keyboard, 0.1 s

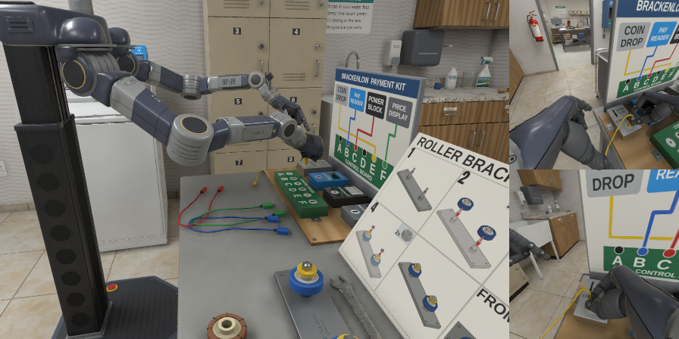R 181 349 1081, -3 76 65, 99 -7 13, 0, tips 17 39 125, 16 55 126, 6 45 62, -10 43 56, -22 41 51. L 142 286 1204, 6 82 -57, -99 0 -11, 72, tips 15 12 123, 15 -106 124, 6 -44 75, -10 -40 66, -21 -39 60. Base. Camera 426, 0 35 94, 100 0 0

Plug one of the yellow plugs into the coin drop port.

R> s1 L> x1
